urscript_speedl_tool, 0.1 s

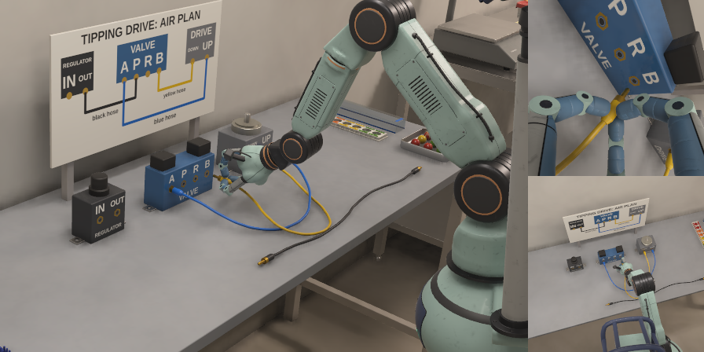R -13 864 1887, -64 61 46, 26 -39 88, 9, tips 0 -15 132, 8 4 130, -12 7 132. Base. Camera 1769, 4 41 91, 100 -9 0

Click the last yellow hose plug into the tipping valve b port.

speedl(in_tool([-0.005, 0.000, 0.004, -0.01, 0.01, 0.04]), a=5)
rq_move(255)
set_thumb([0.000, -0.016, 0.010])
set_index([0.015, 0.005, 0.002])
set_middle([-0.020, 0.014, 0.025])
set_base([0.000, 0.000, 0.00])
